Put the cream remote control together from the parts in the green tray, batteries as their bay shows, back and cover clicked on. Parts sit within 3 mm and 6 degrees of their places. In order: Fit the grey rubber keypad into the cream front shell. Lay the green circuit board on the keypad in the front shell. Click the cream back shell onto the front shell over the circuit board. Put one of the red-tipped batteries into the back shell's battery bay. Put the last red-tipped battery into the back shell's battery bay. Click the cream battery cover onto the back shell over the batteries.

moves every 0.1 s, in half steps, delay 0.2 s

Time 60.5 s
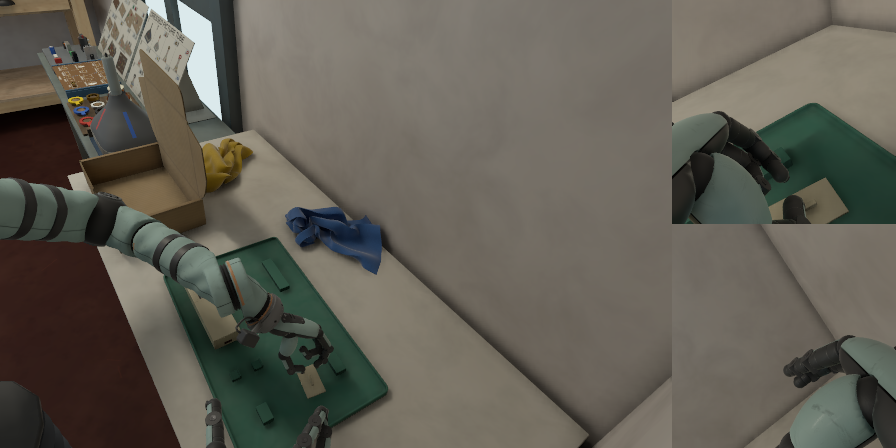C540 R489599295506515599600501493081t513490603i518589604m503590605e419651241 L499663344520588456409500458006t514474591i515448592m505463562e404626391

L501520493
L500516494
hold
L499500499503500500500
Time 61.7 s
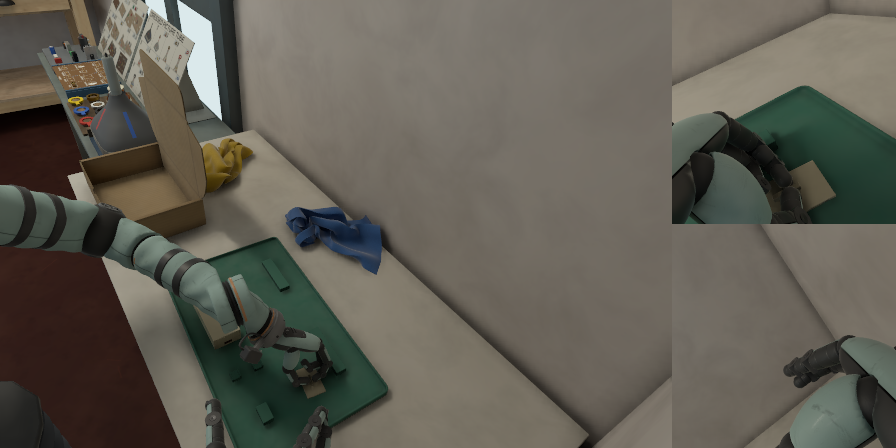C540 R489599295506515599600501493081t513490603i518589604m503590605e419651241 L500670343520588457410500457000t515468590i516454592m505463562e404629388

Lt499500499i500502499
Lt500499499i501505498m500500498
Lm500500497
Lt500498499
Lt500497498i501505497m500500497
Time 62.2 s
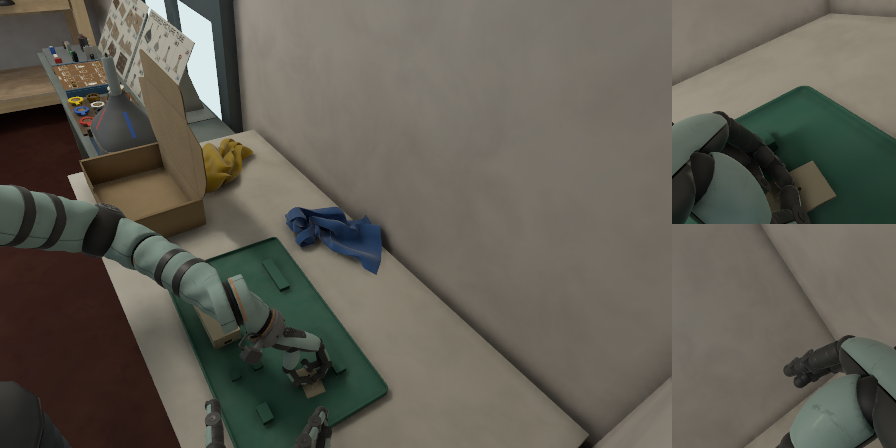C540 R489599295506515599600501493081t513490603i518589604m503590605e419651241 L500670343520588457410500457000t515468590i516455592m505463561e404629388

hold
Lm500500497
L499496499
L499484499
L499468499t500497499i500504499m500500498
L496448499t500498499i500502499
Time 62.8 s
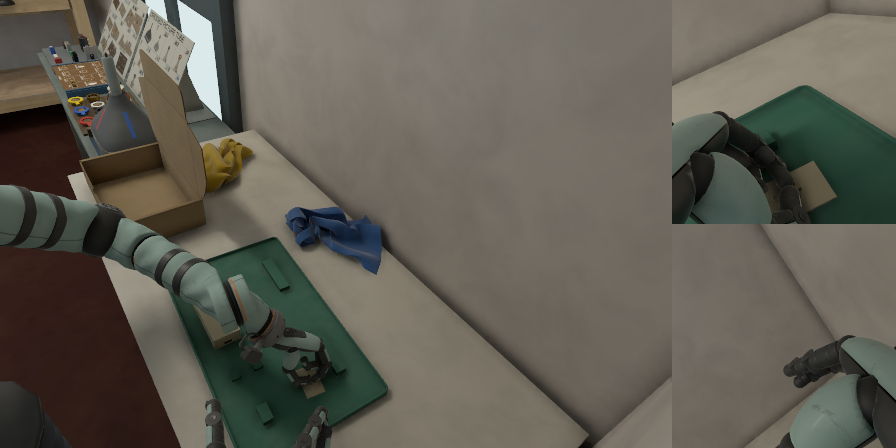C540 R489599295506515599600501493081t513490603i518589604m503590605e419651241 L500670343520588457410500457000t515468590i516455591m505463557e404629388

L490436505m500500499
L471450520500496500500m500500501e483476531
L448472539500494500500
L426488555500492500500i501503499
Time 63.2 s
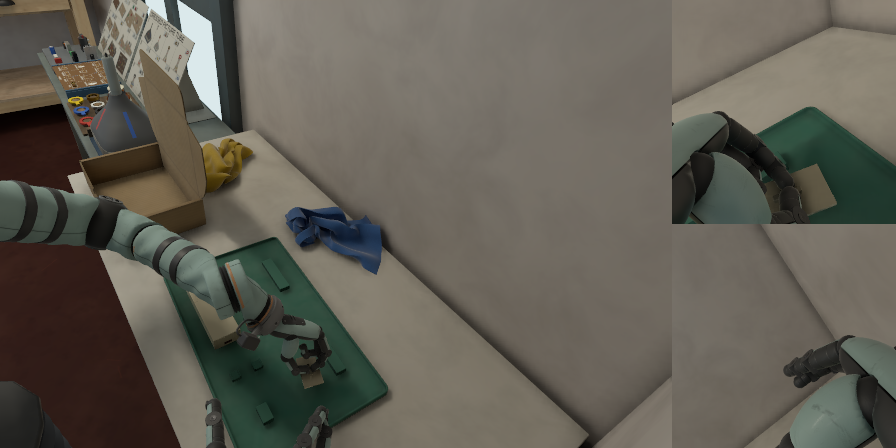C540 R489599295506515599600501493081t513490603i518589604m503590605e419651241 L499660344521588457410500457000t515468590i516456592m505463555e404626391

L411496565500490500500t501497498i501503498
L406498571500488500500t501496498i501504498m500499499
L406498571500488500500m500499498
L406498571499490501500
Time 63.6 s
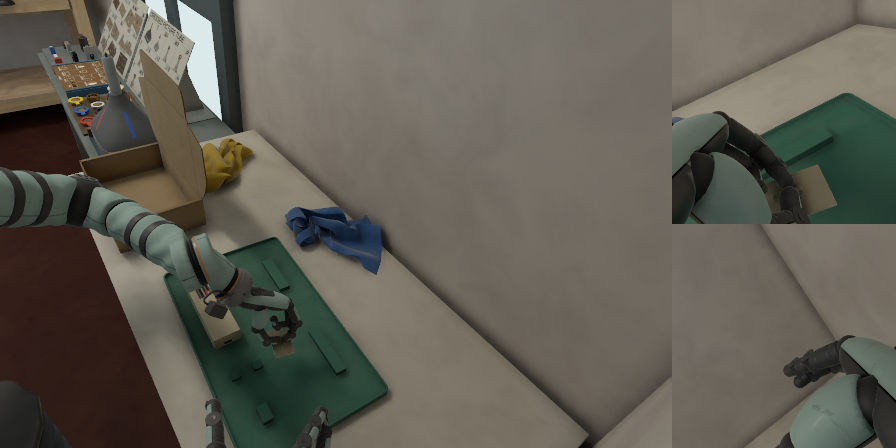C540 R489599295506515599600501493081t513490603i518589604m503590605e419651240 L484657355524588459413501451000t515468590i516456592m505463556e389622401

L406498571500490503500m500500498
L406498571501488501500e401426523
L407500570500488500500e406420515
L421504558500490500500e424436504
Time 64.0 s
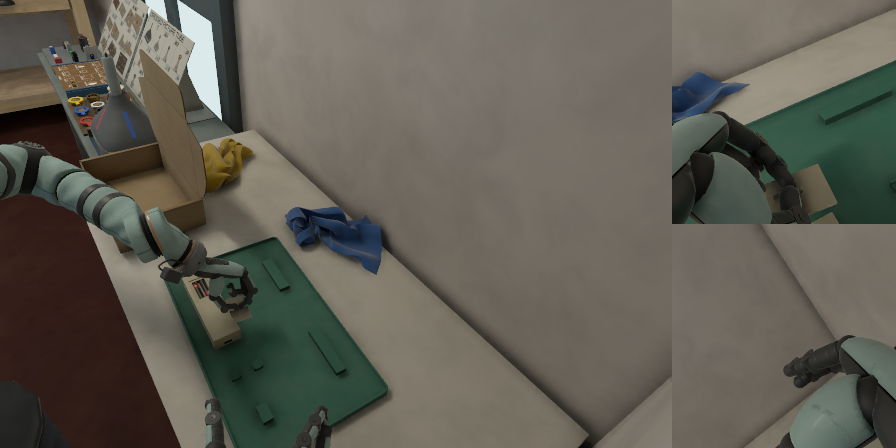C540 R489599295506515599600501493081t513490603i518589604m503590605e419651240 L461657374527588461418500443000t515468590i516456592m505462553e360607410

L438510544501492501500e445454499
L465516527
L485516511
L494510500
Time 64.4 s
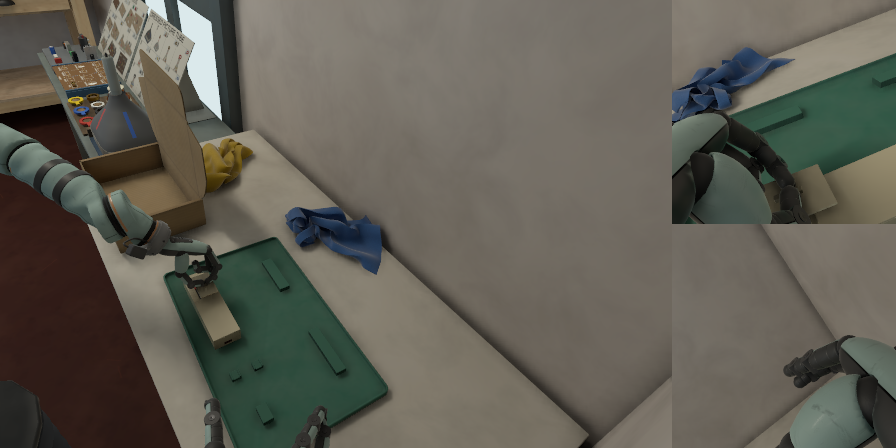C540 R489599295506515599600501493081t513490603i518589604m503590605e419651240 L446658385530588463422500438000t515468590i516456592m505462553e348597410

Lt500498499i500502499m500500501
Lm500500502
L499496499m500501503
hold
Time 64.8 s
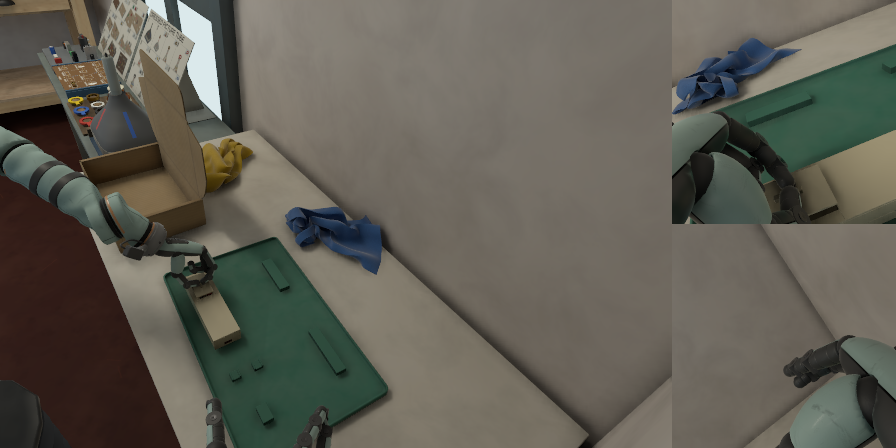C540 R489599295506515599600501493081t513490603i518589604m503590605e419651240 L444661386530588463422500437000t515468590i516456592m505462553e346597409

L500502500494500500500
L501508501490500502500
L501508501493500502500
L500504500
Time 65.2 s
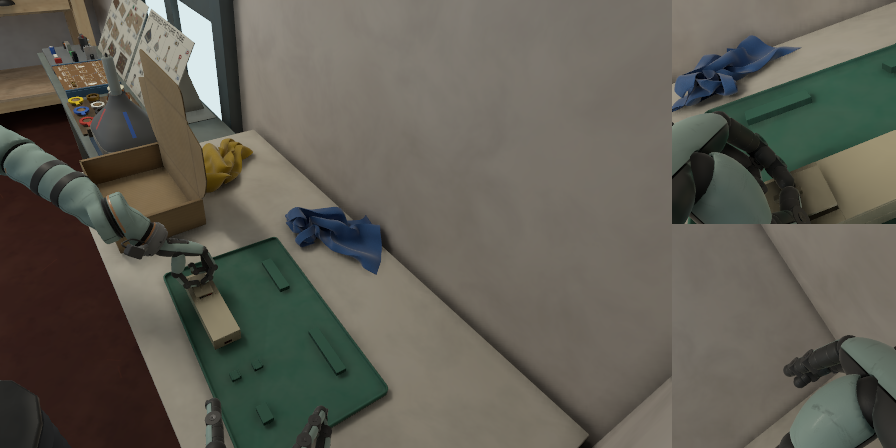C540 R489599295506515599600501493081t513490603i518589604m503590605e419651240 L444662387529587460422497437000t515468590i516456592m505463556e347597410

L499506499497500500500
L498506496
L498506496
L499508499
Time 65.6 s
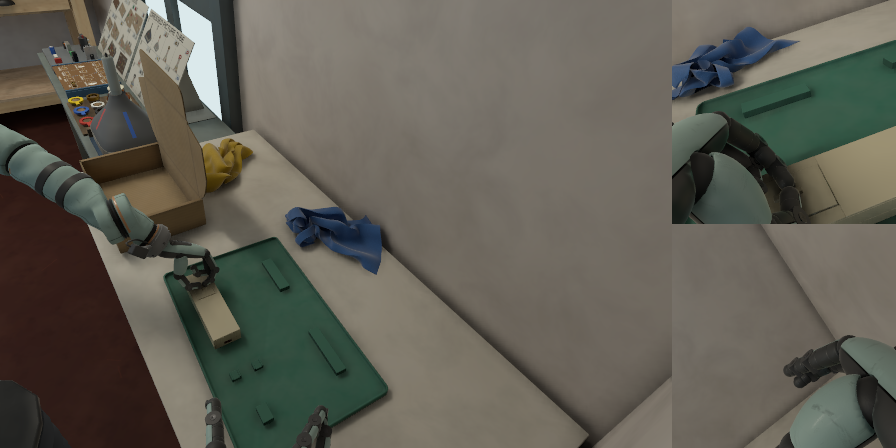C540 R489599295506515599600501493081t513490603i518589604m503590605e419651240 L445663387529586458422495438000t515468590i516456592m505463556e348597410

L499510499t501497500i500503499
L499510499t501496499
Li500503499m500499499
L497508497t501495499i500504499m500499498
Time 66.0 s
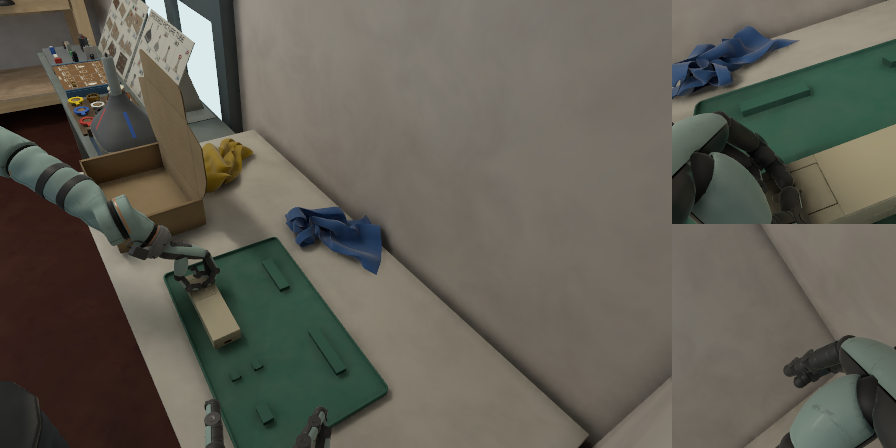C540 R489599295506515599600501493081t513490603i518589604m503590605e419651240 L445664387529586458422496438000t515469590i516456591m505463556e348598410

L497502497
L497496497m500500498
L497490497t501495498
L497484497
Lt501497498i501503498
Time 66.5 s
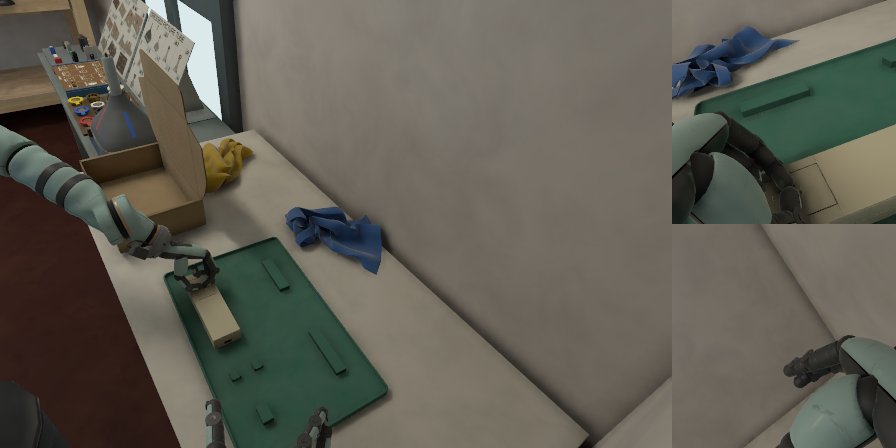C540 R489599295506515599600501493081t513490603i518589604m503590605e419651240 L445664387529586458422495438000t515468590i516456592m505463554e348597410

Lt501498499i501502499m500500501
Lm500500503
Li500502499
Lt501497499
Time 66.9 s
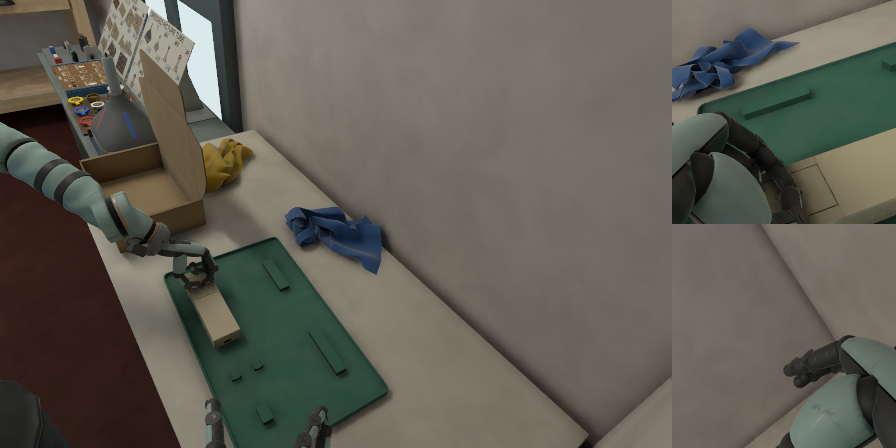C540 R489599295506515599600501493081t513490603i518589604m503590605e419651240 L444662387529586458422495437000t515468590i516456592m505463554e347596410

hold
hold
L499498499
L499502499
L499504499
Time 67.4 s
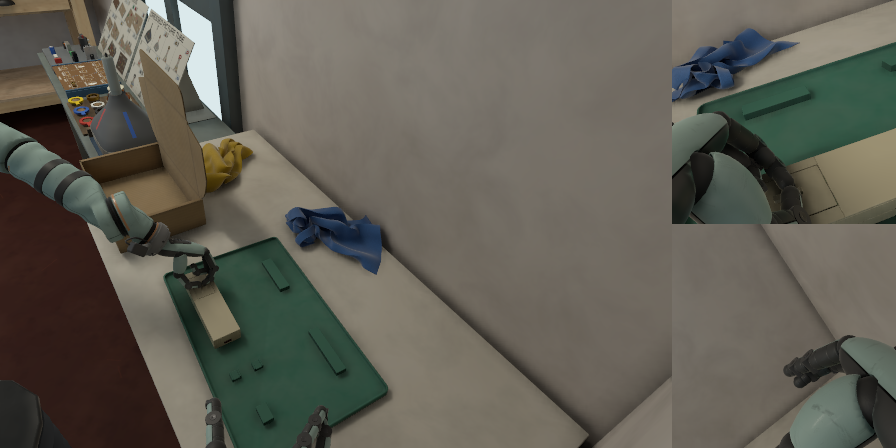C540 R489599295506515599600501493081t513490603i518589604m503590605e419651240 L445662387529586458422495438000t515468591i516456592m506463556e348596410

L500504497t500498499m500500501
Lt500499500i500501500
Lt500501500i500499500m500500499
Lt500502500i500498500m500500499
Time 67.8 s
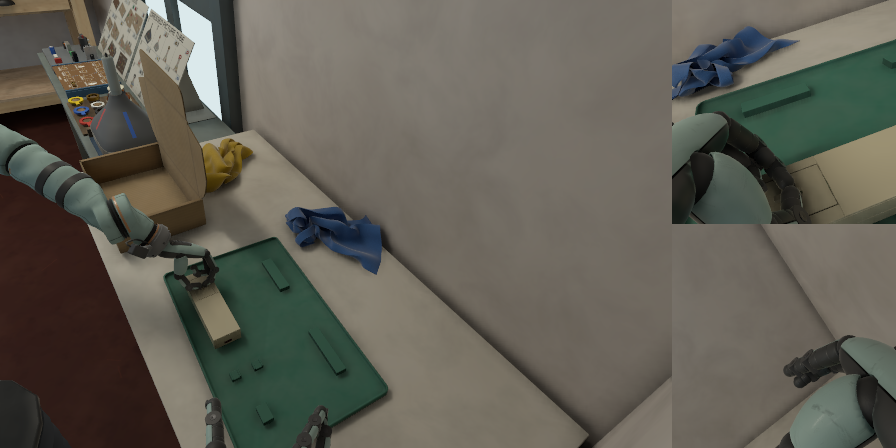C540 R489599295506515599600501493081t513490603i518589604m503590605e419651240 L445663387529586458422495438000t515468591i516456592m506463556e348597410

Lt500503500i500497500
Lt500503500i499497500
Lt500506500i499492500m500500501
Li499490500m500501504
Lt500503500i499491500
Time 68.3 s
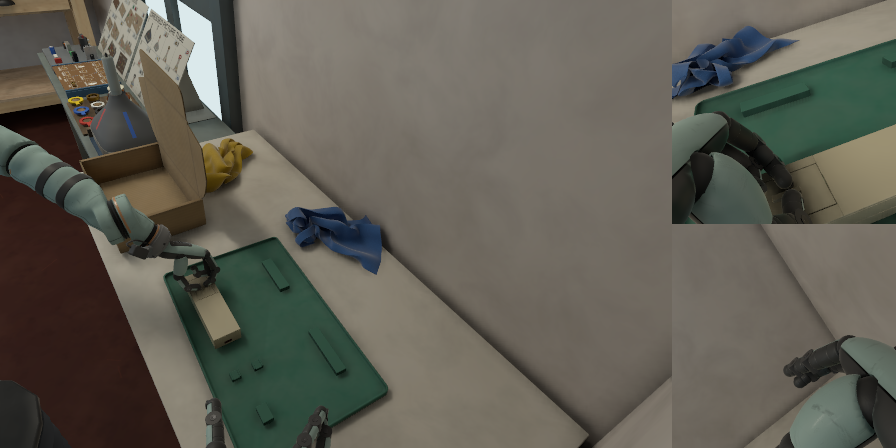C540 R489599295506515599600501493081t513490603i518589604m503590605e419651240 L445664387529586458422495438001t515471591i515453592m506463556e348598410

Li499493500m500500504
L499496499m500500503
L496486502
L494474503i499500500
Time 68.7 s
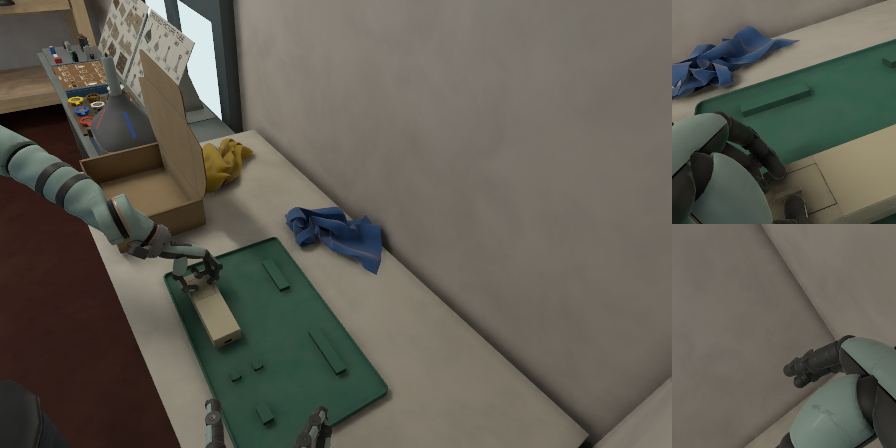C540 R489599295506515599600501493081t513490603i518589604m503590605e419651240 L445664387529586458422495438009t515475590i515443591m506464560e348598410

L494468503i500503500m500500501
L494470503i500504500
L497480500t499500500
Li500502500
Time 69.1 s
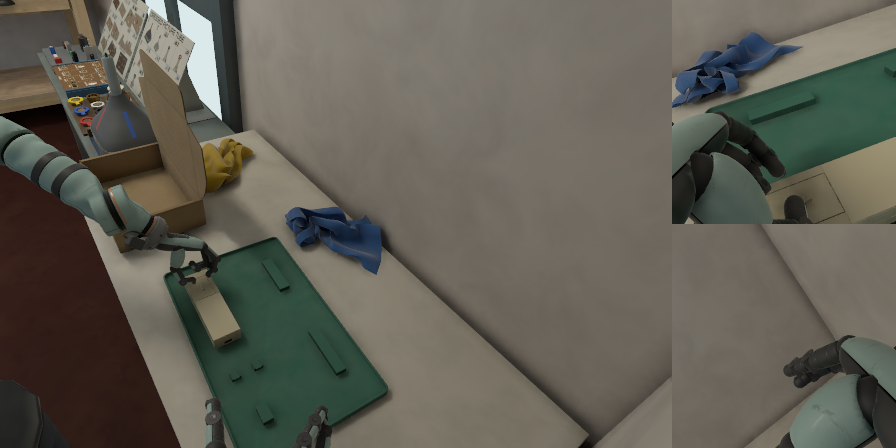C540 R489599295506515599600501493081t513490603i518589604m503590605e419651240 L444658388529586458422495437009t515475590i514444591m506464562e347591411

hold
hold
L499482499t500504500i500496500
L496464502t499510501i499491500
L487440515i499491500
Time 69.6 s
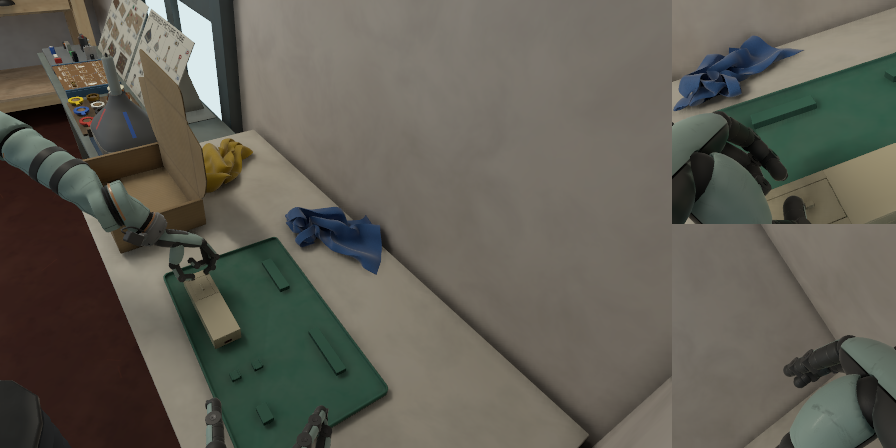C540 R489599295506515599600501493081t513490603i518589604m503590605e419651240 L444657388529586458422495437008t514475590i515446591m506464562e347589411

L480420525t499506500
L480430522
L484448518
L489470512
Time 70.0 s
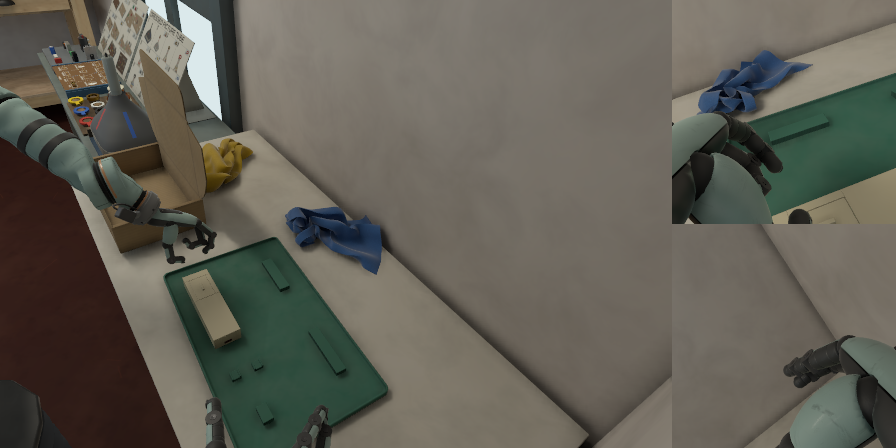C540 R489599295506515599600501493081t513490603i518589604m503590605e419651240 L441645392529586458422495437021t514484591i514437591m506464562e346573412

hold
hold
hold
hold
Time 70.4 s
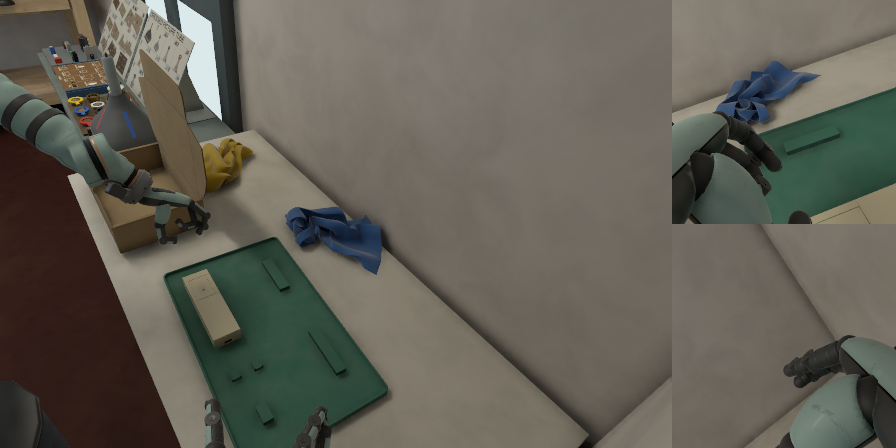C540 R489599295506515599600501493081t513490603i518589604m503590605e419651240 L439639395529586458422495438022t513485591i514436591m506464562e343567410

hold
hold
hold
hold
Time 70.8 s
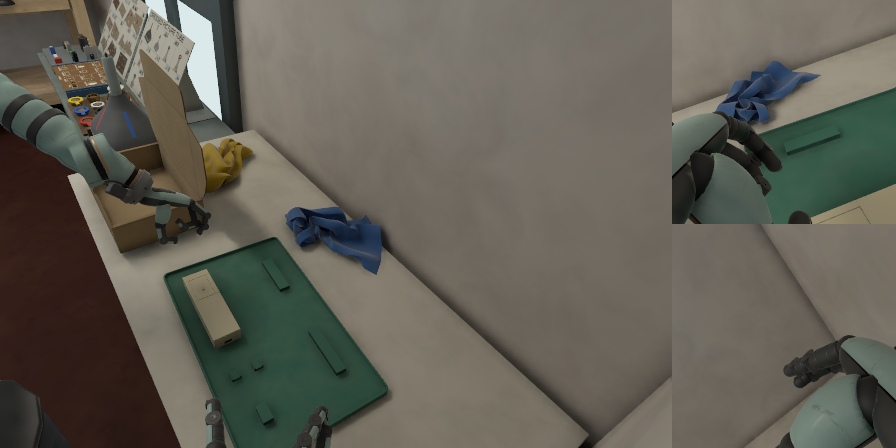C540 R489599295506515599600501493081t513490603i518589604m503590605e419651240 L439639395529586458422495438022t513485591i514436591m506464562e343567410

hold
hold
hold
hold
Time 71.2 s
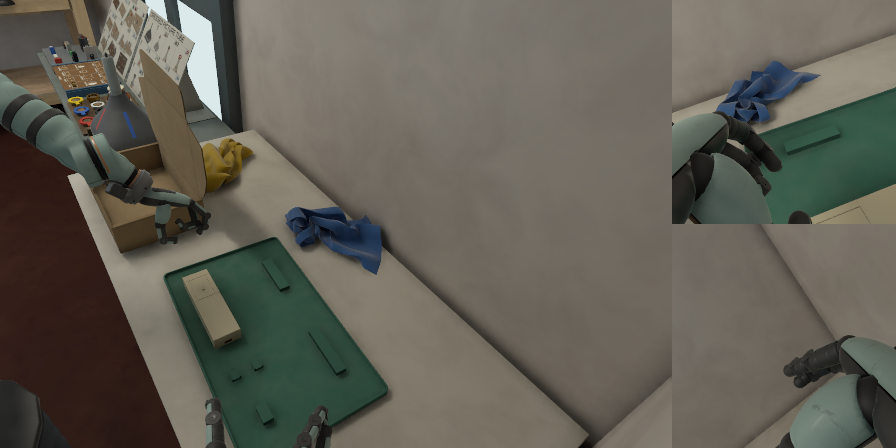C540 R489599295506515599600501493081t513490603i518589604m503590605e419651240 L439639395529586458422495437022t513485591i514436591m506464562e343567410

done
